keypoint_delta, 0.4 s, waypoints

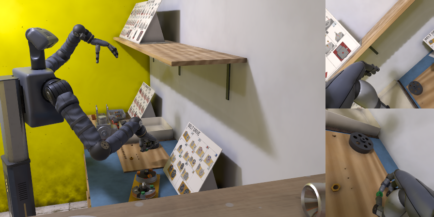R -100 734 1824, -2 100 1, 63 1 78, 4, tips 18 33 106, 18 59 108, 6 45 65, -10 42 58, -22 41 52. L -332 236 2054, 23 97 10, -96 24 -12, 96, tips 15 12 123, 21 -106 124, 4 -106 125, -13 -107 122, -28 -104 102. Camera 1609, 0 26 97, 100 1 0

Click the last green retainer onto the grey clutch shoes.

R509482394496499501486500497t500503499i501496498m500500500r500500500l500500500 L500500499500500500500500500
